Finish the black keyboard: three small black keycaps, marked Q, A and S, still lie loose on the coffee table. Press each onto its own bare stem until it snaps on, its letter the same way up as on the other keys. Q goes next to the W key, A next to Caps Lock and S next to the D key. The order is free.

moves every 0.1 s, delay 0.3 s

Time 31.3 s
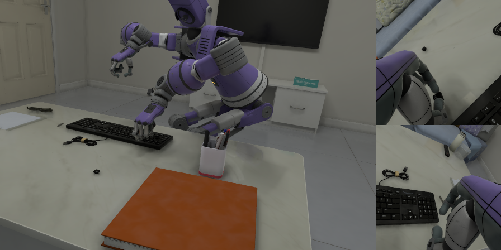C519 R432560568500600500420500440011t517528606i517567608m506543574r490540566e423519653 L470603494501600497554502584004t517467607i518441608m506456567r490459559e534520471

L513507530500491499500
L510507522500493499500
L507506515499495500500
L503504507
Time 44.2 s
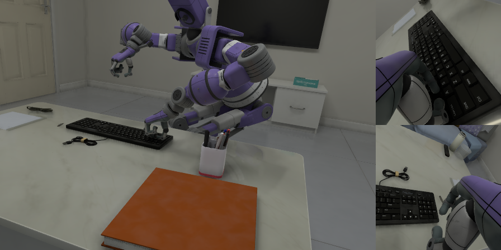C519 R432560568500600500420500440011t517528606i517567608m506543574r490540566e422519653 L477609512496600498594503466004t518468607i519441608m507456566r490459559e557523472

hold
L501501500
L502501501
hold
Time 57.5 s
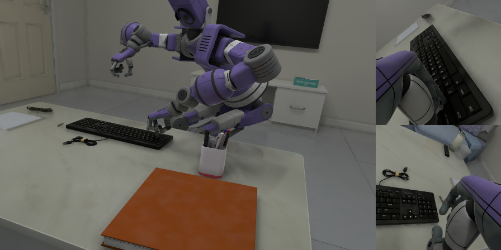C519 R432560568500600500420500440011t517528606i517567608m506543574r490540566e422519653 L478606516489599505592512464000t521456580i518456623m506456574r490460566e562523474

L493493502
L488497504i500501500
L489501504i500501500
L494503503i500501500
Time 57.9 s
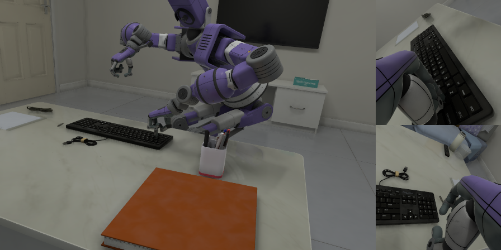C519 R432560568500600500420500440011t517528606i517567608m506543574r490540566e422519653 L479604516490599504593511464000t521456580i517449625m506456574r490460566e564523474

L498504501
L500504500i500501500
L500503500
L500502500
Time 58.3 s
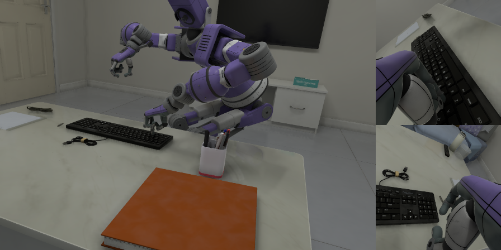C519 R432560568500600500420500440011t517528606i517567608m506543574r490540566e422519653 L475604517490599504593511464000t521456580i517451625m506456574r490460566e557522472

L500502500
hold
hold
hold
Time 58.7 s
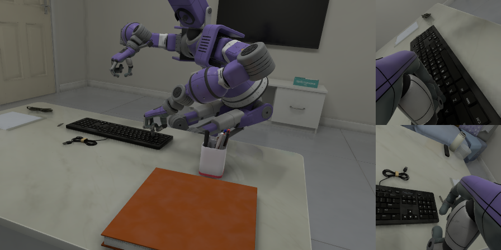C519 R432560568500600500420500440011t517528606i517567608m506543574r490540566e422519653 L475605517490599504593511464000t521456580i517453624m506456574r490460566e556522472

L500502499
L500504499i500498500
L501505499
L501507499
L501508499i500498501
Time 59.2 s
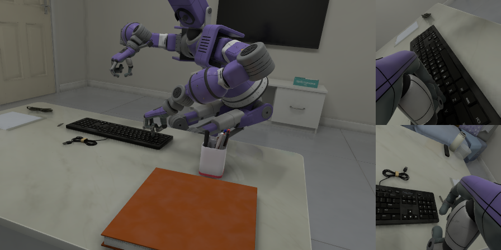C519 R432560568500600500420500440011t517528606i517567608m506543574r490540566e422519653 L474606517490599504593511464000t521456580i517453624m506456574r490460566e556522472

L501508499
L502508499i499497501
Li499496501
L503504498i499495502
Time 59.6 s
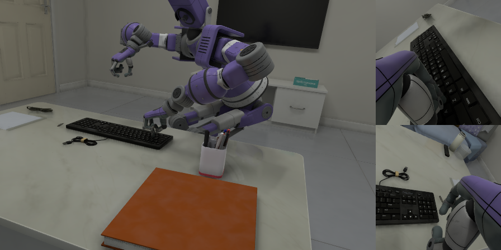C519 R432560568500600500420500440011t517528606i517567608m506543574r490540566e422519653 L474606518489599504592512464000t521456580i518455624m506456574r490460566e555522472

L503498498
L501494498i499495502
L500491497i499496501
L499491488i499498500
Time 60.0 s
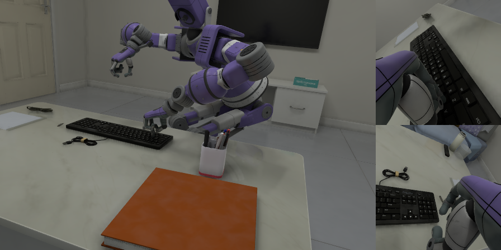C519 R432560568500600500420500440011t517528606i517567608m506543574r490540566e422519653 L474606517489599504593511464000t521456580i517453624m506456574r490460566e555522472

L499492480i500501500
L501495478i501503499
L503499482
L503501489
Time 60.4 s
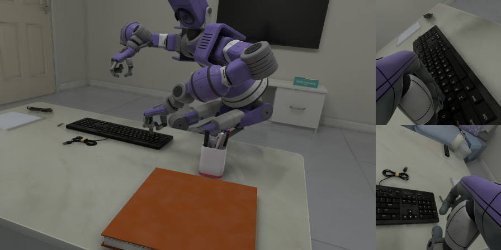C519 R432560568500600500420500440011t517528606i517567608m506543574r490540566e422519653 L474603514490599504593511464000t521456580i517450625m506456574r490460566e559521473

L501500496
hold
hold
L504502504
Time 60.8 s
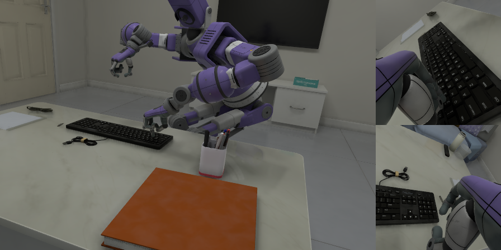C519 R432560568500600500420500440011t517528606i517567608m506543574r490540566e422519653 L476602507490599504593511464000t521456580i518453624m506456574r490460566e565523474

L507503507499499499500
L507505507
L505505506500500500500
L503506503
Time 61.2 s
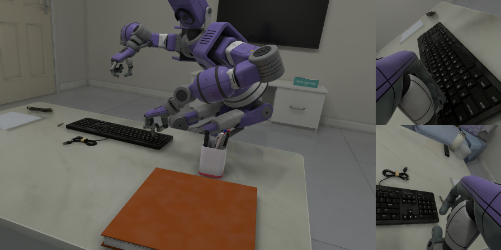C519 R432560568500600500420500440011t517528606i517567608m506543574r490540566e422519653 L477602508490599504593511464000t521456580i518453624m506456574r490460566e565523475

L502506501
L501506500
L501506500i499497501
L501508500
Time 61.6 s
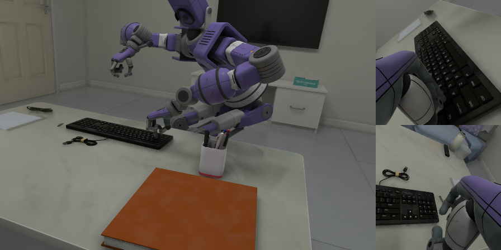C519 R432560568500600500420500440011t517528606i517567608m506543574r490540566e422519653 L478605510490599504593510465000t521456580i518453624m506456574r490460566e566524475

L501506501
L502506500
Li499495502
L503505500
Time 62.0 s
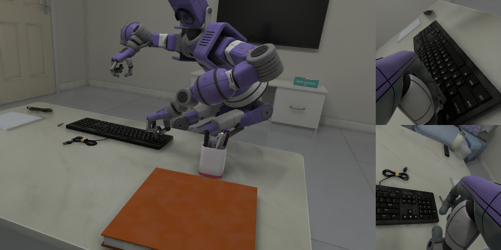C519 R432560568500600500420500440011t517528606i517567608m506543574r490540566e422519653 L478606511490599504593511465000t521456580i518455623m506456574r490460566e564523474

hold
hold
L502502499
L502499498i499494502
L501495498
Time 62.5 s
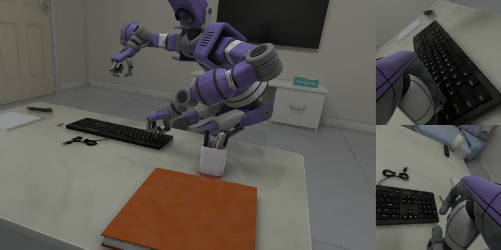C519 R432560568500600500420500440011t517528606i517567608m506543574r490540566e422519653 L478606511490599503593511465000t521456580i518456623m506456574r490460566e563522474

L500489498i499496501
L498478498i499495501
L496467497i500503499
L491456494
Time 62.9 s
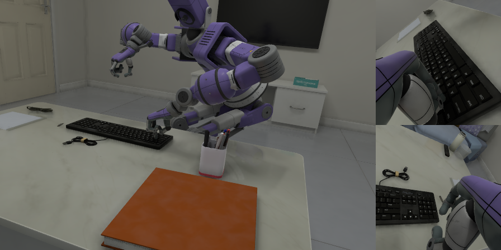C519 R432560568500600500420500440011t517528606i517567608m506543574r490540566e422519653 L479605510490599504593510465000t521456580i517450625m506456574r490460566e565523475

L486452490i501505499
L479461485
L473472480i500499500
L475485482i500499500
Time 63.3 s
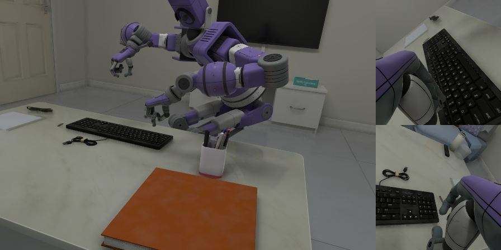C519 R432560568500600500420500440011t517528606i517567608m506543574r490540566e422519653 L476589508490599504593510465000t521456580i517452624m506456574r490460566e573528478

L480493485
L489498492
Li500498501
L500500500
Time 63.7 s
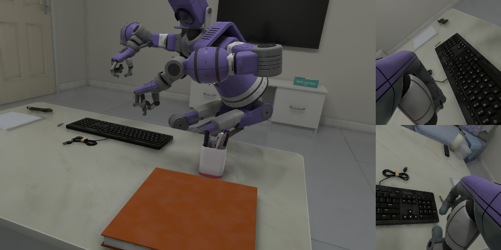C519 R432560568500600500420500440011t517528606i517567608m506543574r490540566e422519653 L466579501491599504593510465000t521456580i518454624m506456574r490460566e565520475

hold
Li499499500
hold
hold
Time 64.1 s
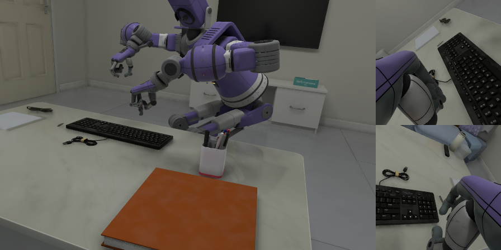C519 R432560568500600500420500440011t517528606i517567608m506543574r490540566e422519653 L464578499491599504593510465000t521456580i518453624m506456574r490460566e562517474

hold
hold
hold
hold
